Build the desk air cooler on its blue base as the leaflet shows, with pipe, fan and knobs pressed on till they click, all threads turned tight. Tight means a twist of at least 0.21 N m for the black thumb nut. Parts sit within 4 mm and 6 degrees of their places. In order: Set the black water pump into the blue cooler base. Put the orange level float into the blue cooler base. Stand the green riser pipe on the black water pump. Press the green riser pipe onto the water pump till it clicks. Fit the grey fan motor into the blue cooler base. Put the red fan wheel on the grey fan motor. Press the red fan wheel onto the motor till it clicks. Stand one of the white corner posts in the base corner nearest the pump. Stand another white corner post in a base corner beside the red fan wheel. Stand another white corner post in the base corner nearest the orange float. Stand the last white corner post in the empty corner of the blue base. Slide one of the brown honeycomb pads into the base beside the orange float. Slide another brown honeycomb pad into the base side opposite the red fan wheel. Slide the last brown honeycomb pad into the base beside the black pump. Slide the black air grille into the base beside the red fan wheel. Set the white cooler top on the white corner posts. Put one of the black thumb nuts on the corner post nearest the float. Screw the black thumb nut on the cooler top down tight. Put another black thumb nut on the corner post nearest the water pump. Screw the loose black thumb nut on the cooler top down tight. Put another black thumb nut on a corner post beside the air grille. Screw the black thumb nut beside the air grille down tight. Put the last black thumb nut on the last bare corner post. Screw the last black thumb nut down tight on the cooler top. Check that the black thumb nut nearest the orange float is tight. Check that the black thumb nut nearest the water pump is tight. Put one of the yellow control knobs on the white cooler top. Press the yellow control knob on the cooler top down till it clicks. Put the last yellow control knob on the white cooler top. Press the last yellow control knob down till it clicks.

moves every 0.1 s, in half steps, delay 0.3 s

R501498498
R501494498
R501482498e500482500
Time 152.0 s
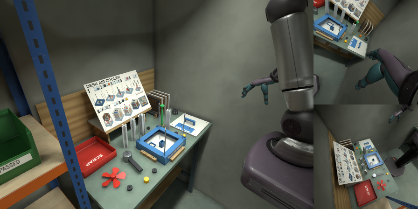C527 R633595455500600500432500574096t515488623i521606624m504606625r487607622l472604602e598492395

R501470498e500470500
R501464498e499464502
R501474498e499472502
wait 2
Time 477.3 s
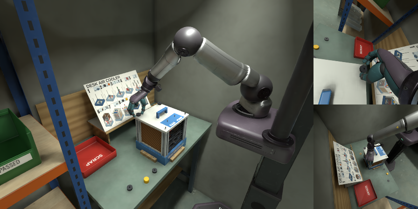C527 R475621457500600501417500445035t515522624i523572626m507572625r490540562l479539557e529520409

R508500502499342497500
R506498501499342497500
R503498502499342497500
R503498502501342498500
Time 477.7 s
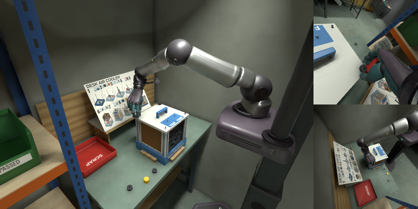C527 R476621457499600501485501401035t515522624i523572626m507572625r490540565l479539559e524531421

R503498499500342500500
R503498499500342500500
R503498499501342498500
R503498499501340498500
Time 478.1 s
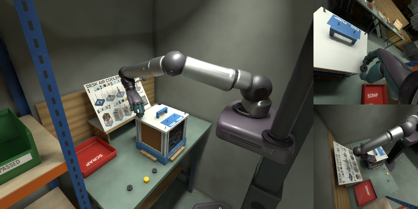C527 R476621457499600501563501422035t515522624i523572626m507572625r490540566l479539559e520543422

R503498499501340498500e516500339
R504498498501340498500e530518312
R504496500503340499500e544536302
R504492500504340500500e558528313
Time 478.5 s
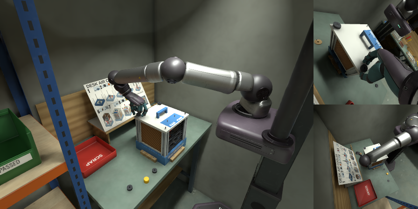C527 R476621457499600500600501493035t515522624i523572626m507572625r490540566l479539559e519545409

R503490502504340500500e568498342
R502488504503340502500e569454383
R504492505503340502500e564406434
R507494504505346503500e556360492
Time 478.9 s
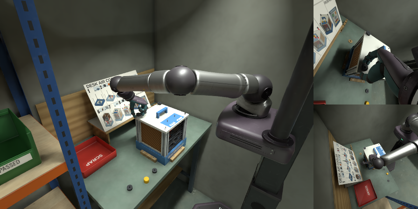C527 R476622456500600498573501569035t515522624i523572626m507572625r490540566l479539559e524547381

R508498502505372503500e541358532
R507498500505408503500e529378553
R505498499504446505500
hold
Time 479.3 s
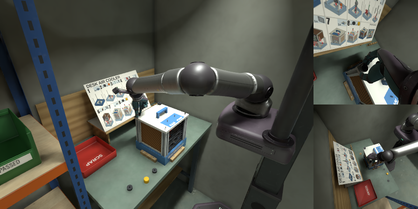C527 R475621457501600498498502600035t515522624i523572626m507572625r490540566l479539559e533537368

hold
R504498500500496500500
R504498500
hold
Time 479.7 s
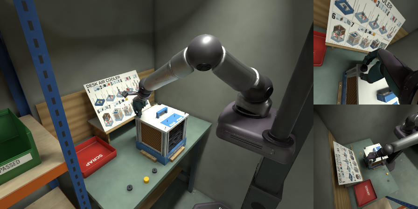C527 R476621457500600500459500591035t515522624i523572626m507572625r490540566l479539559e537521375

hold
Rt500505500i500494500m500495500
R504500500
Rt500505500i500493500m500495500
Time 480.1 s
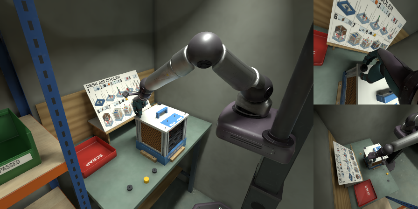C527 R476621457500600500457500590035t515522624i523572626m507572625r490540566l479539559e537520376

R503500502499504502500t500505500i500493500m500495500
R503500502499524502500t500504500i500493500m500495500
R502500501499550502500t500499500i500499499m500494500
R503500499500586500500t500505499i500496499m500498499
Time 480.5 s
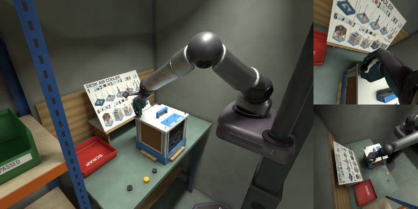C527 R476621457500600500457500590024t515527624i524565626m507567625r490540566l479539559e537520376

R503500499500616500500t502513497i499493498m499496498r500501498l500501498
R504498498501636498500t502519494i498490497m499494496r500500497l501500497
R503498499501648498500t503519494m499493497r500500497l501501497
R504498500501652498500i498489497m500491497r500500497l501501497
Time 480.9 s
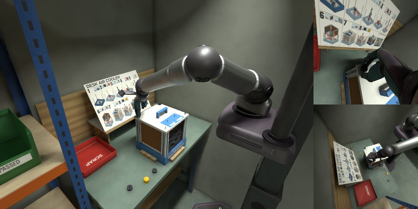C527 R476622457499600499483501598022t514527625i524563626m507564626r490540566l479539559e536529370

R504498500501654498500r500500497
R504498500501654498500t504517495r500500497l500500498
R504498500499654497500r500500497l500500498
R504498500498652499500
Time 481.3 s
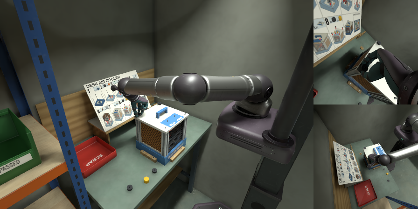C527 R476622457499600499554501584019t513529624i524562626m506565625r490540562l479540555e528549372

R504498500497652498500t505517495i498489496r500501498l500501498
R504498500496652500500e486480662
R504498500496652500500e499456652
R503496502497654501500t503518495r499501499l500501499
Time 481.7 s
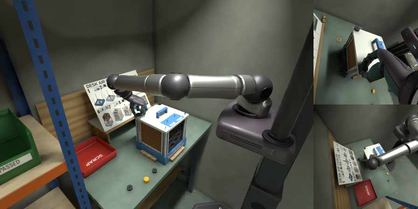C527 R476622457499600501598501520019t514529624i524562626m506564625r490540558l479540553e520555393

R503496502497654501500e514442593
R503496502497654501500
R502496501497654501500i498490497r500501499
R502496501497654501500
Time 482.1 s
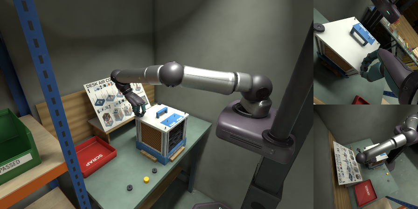C527 R476622457500600501583501445019t515529624i524562626m506563625r490541557l478541551e518550414

R502496501497656501500
R503496502499656502500
R504496500499654502500
R504496500499652502500
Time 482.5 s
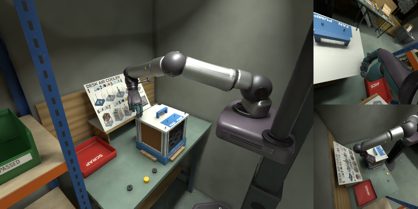C527 R476622457500600501520501402019t514529624i524562626m506564625r490542556l478542551e520541421

R504496500499652502500
R504498500499652502500t504519495r500501499e533440408
R504498500500652500500
R504498500500652500500
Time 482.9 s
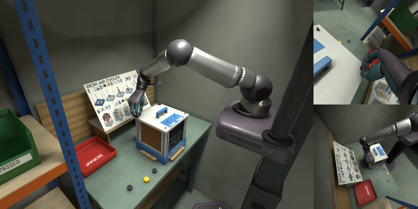C527 R476622457500600500443500418019t515529624i524562626m506563625r490542556l478542551e524529415

R504498500500650500500e540470381
R504496500500644500500
R507498500500636500500e542474411
R504498500502608501500e537468450
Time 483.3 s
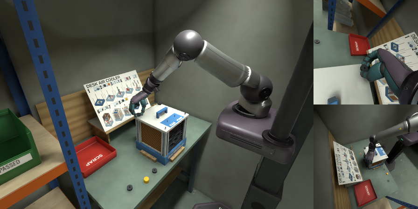C527 R476622457500600500401500483019t515528625i524562626m506563625r490543556l478542551e529521401

R504496500503570502500
R503496499
Ri497488496
hold
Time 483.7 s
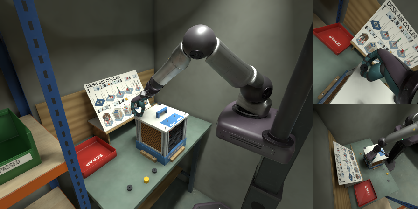C527 R476622457500600499413501549019t515530625i525563626m506564626r490543556l478542551e535516387

hold
R503498499500500500500t503515495i498489496m500492496
Rt503512496i498490497m500493497
hold
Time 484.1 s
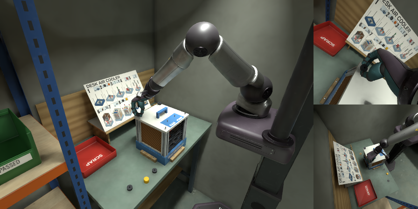C527 R476622457500600500418500557019t516530625i524563626m506564626r490543556l478542551e537514386

Rt503515496
R503496499500498500500t501508499i499495499m500496499
R503492499500494500500t499500500i501500500m500499500
R503492499500480500500t500498500i500502500m500502500
R503494499500460500500t500496499i500504499m500504499
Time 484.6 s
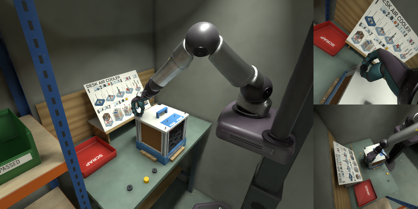C527 R476622457500600500418500557020t516529624i524563626m507564625r490543556l478542551e537514386

R504496500500428500500t500493499i500509499m500508499r500499502l500499501
R503498502499394502500t500495500i500507500r500497503l501497503e471512571
R502498504501366503500m500503500r500498506l501498505
R501496503501350503500i499500500r500499504
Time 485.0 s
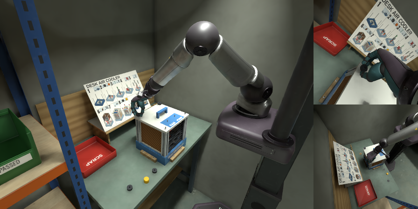C527 R476621457500600500414500550025t516527625i524565626m507567626r490543556l478542551e537514387

R503496502501344503500l500500502
R506496501499340502500t499500500r500500502l500500502e458554611
R509498501497340501500
R509498501498340499500r500500502
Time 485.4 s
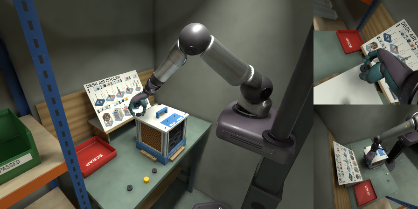C527 R476621457500600501400501493036t516521624i524572626m507572625r490540561l479539555e532516399

R509500501498340499500r500500502l500500502
R508500502499340497500r500500502
R508500502499340497500r500500502
R507498504499342497500l501500501
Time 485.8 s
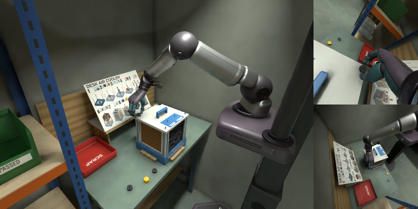C527 R475621457499600501438500422036t515521624i523572626m507572625r490540563l478539557e526524414

R505498503499342497500r500500501
R505498503500342500500
R504498500500342500500
R504498498500342500500
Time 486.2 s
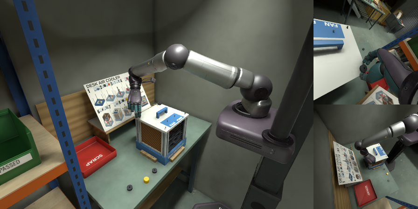C527 R476621457499600501517501401036t515521624i523572626m507572625r490540565l478539559e522536422

R502498497501342498500
R501498498501342498500
R501498498501340498500e511496355
R503498499501340498500e523506327
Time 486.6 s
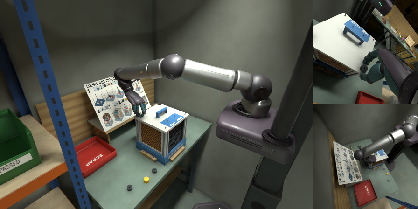C527 R476621457499600500584501445036t515521624i523572626m507572625r490540566l479539559e519545419

R504498500503340499500e536528306
R504494500503340499500e551530309
R503492502503340502500e564516326
R502488504503340502500
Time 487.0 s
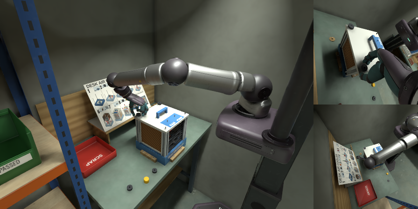C527 R476622457499600499597501524036t515521624i523572626m507572625r490540566l479539559e520545399

R504490505505340503500
R505492503505340503500
R508496502505358503500
R509498501505390503500
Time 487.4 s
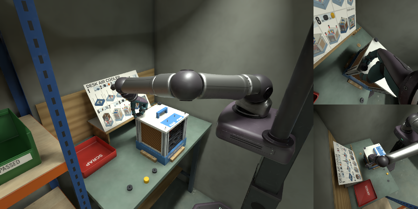C527 R476622456500600498548502588036t515521624i523572626m507572625r490540566l479539559e528547373

R507500500505428503500
R504500500502460504500
hold
hold
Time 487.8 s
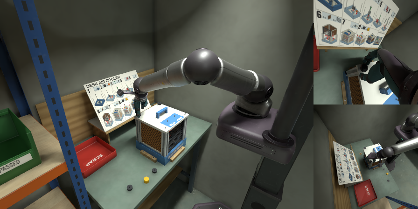C527 R476621457501600498474502596036t515521624i523572626m507572625r490540566l479539559e536528371

hold
hold
R504498500
Rt500505500i500494500m500495500
